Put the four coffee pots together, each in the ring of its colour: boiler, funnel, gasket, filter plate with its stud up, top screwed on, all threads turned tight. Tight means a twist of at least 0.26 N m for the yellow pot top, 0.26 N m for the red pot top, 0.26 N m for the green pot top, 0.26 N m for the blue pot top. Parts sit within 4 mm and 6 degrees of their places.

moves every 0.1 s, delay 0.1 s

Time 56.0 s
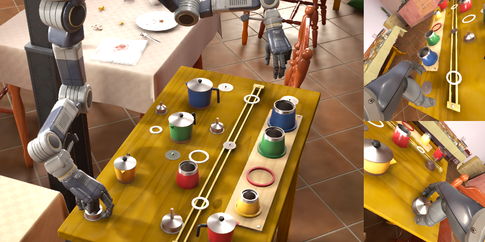C536 R435782538501600500595499468060t515509625i523584625m506584625r490540566l479539559e415741617 L579755686500600500474500597081t515501624i524405625m506405626r490460566l478461560e503719730

Rt500504500i500495500m500495500
Rt500504500i500495500m500495500
Ri500495500m500495500
Rt500504500i500495500m500495500
Rt500504500i500495500m500495500
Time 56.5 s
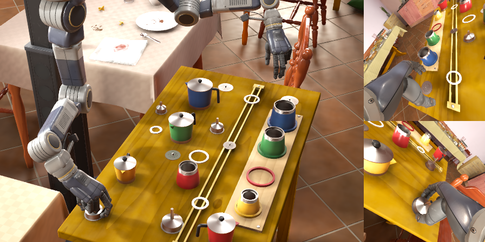C536 R435782538501600500595499468047t515515625i523576625m506576625r490540566l479539559e415741617 L579755686500600500474500597081t515501624i524405625m506405626r490460566l478461560e503719730

Rt499500500i500495500m500495500
Rt500503499i500499499m500499499
Rt500510499i500497500m500497499r500500498l500500498
Rt501517497i500496499m500496498r500500497
Ri499494499m500494499l501500497
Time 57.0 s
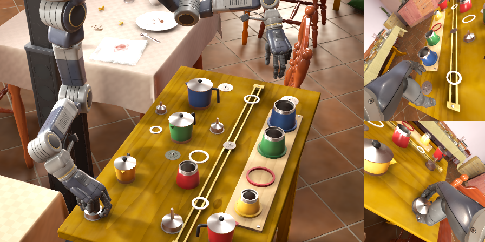C536 R435782538501600500595499468043t515516624i524574626m506574625r490540565l479539559e415741617 L579755686500600500474500597081t515501624i524405625m506405626r490460566l478461560e503719730

Rt501516497i499491498m500492498r500500497
Rt501514498m500491498r500500497l501501498
Rl500500498
Rr500500497l500500498
R500498500 L498499500499500500500t500496500i500505500m500504500
R501490501t502516498i499492499r500500497l500501498 L491495495495500501500t500495500i500506500m500505500
